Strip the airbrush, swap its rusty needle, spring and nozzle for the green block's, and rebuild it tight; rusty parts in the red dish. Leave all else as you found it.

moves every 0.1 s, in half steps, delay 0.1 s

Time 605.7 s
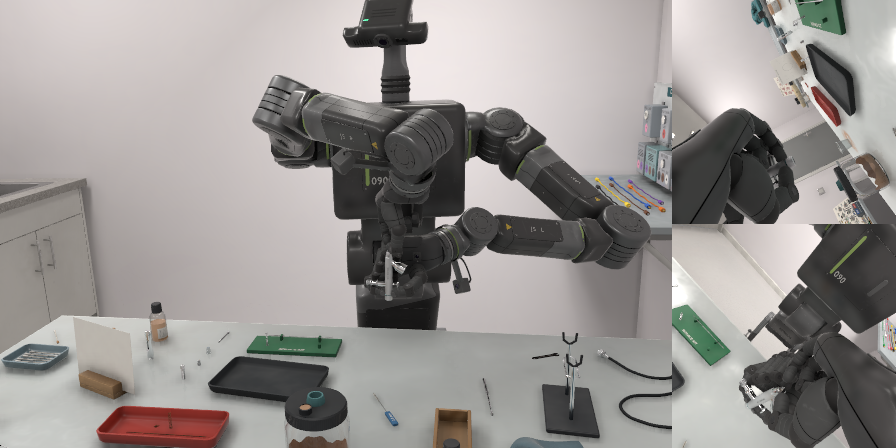C514 R518572483497600508487492599005t518533607i518562608m506544574r490540566l479539559e477517512 L515589481463524410593500462000t518465606i519445608m507455562r490457556l478458551e629584533

hold
hold
hold
R500494504e505492502
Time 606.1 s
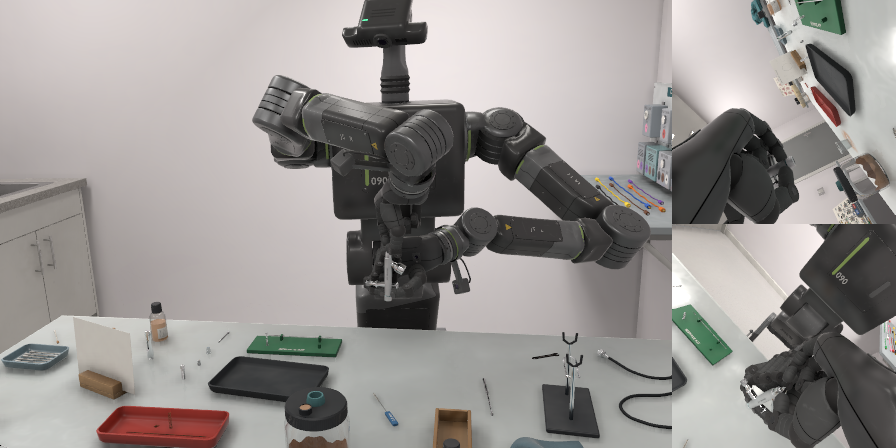C514 R517572483497600508487492599005t518533607i518562608m506544574r490540566l479539559e477517512 L515589480463524410593500462000t518465606i519445608m507455562r490457556l478458551e629584533

R499488503e507486506
R499484503e510482507
R496482502e510482507
R497482503e510482507
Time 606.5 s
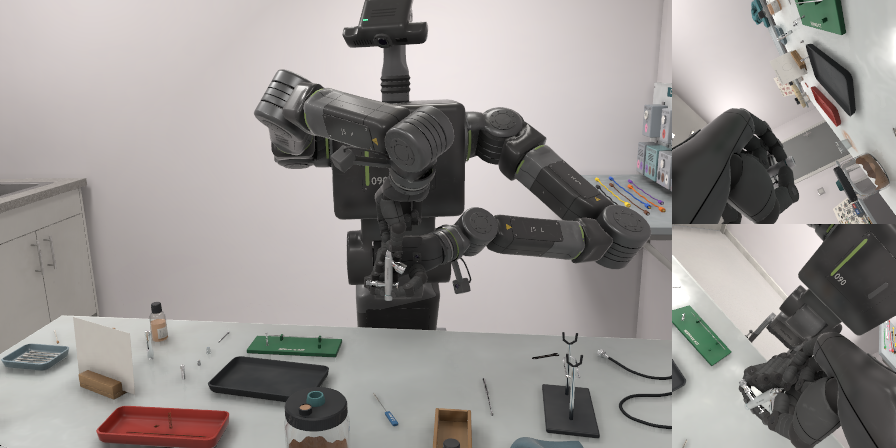C514 R518571483497600508487492599005t518533607i518562608m506544574r490540566l479539559e478514513 L515589480463524410593500462000t518465606i519445608m507455562r490457556l478458551e629584533

R499486503e507490506
R499492503e506494504
hold
hold
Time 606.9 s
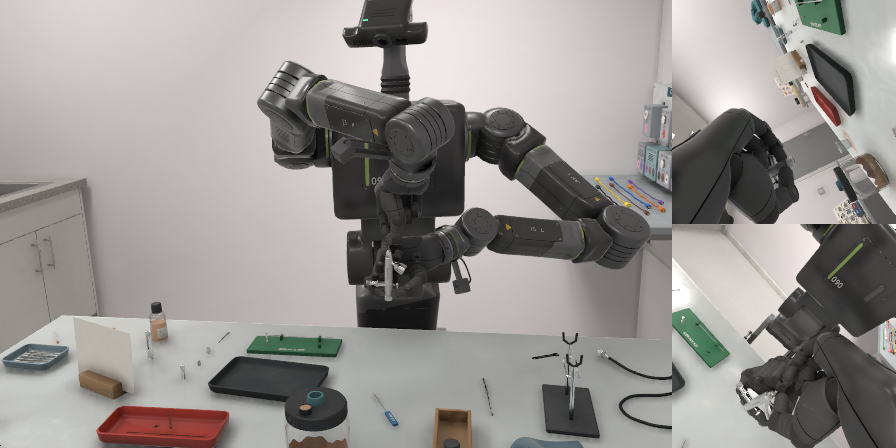C514 R518568483497600508487492599005t518533607i518562608m506544574r490540566l479539559e480511514 L515589480463524410593500462000t518465606i519445608m507455562r490457556l478458551e629584533

Rt500502500i500498500
R499500503t500504500i500495500
R500504504498498501500e494510496
R498506505t500503500i500496500e488512497
R498508505497500499500t500498500i500499500e487510495
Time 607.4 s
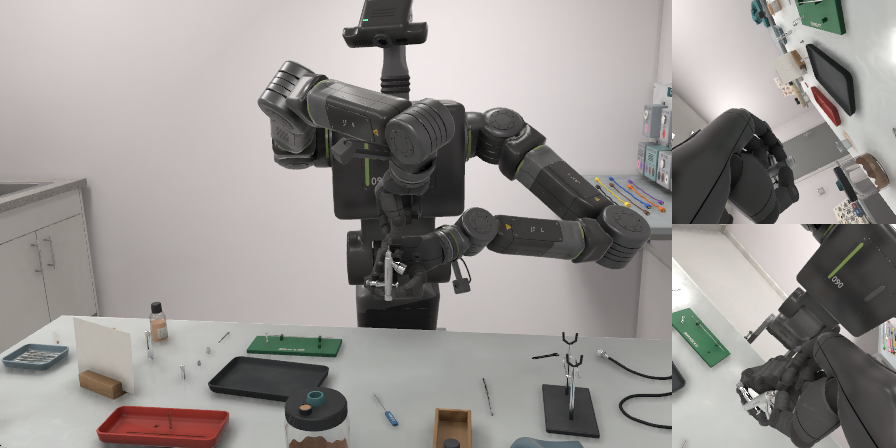C514 R518569483497600508486492599001t518536607i518559608m506544574r490540566l479539559e480512514 L515589480463524410593500462000t518465606i519445608m507455562r490457556l478458551e629584533

R498508505t500500499i500497499m500500499r500500499e489510496
R500506504498500501500t500499500i500499500m501500500e494512496
R499506503t500500499i500499499e498512496
R499504503t501503498i501496498m500500499r500500499l500500499e493512499
